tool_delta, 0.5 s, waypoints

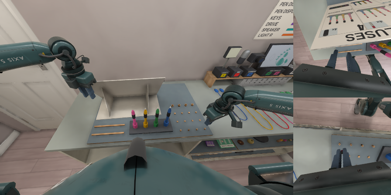R 329 466 270, 0 100 1, -93 1 -36, 7. L -271 323 333, -1 100 1, 96 1 -29, 28. Base. Head -4 46. Camera 556, 0 71 70, 100 0 0

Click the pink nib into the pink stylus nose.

R465583419500501467493 L500500500 B500500500 E501500
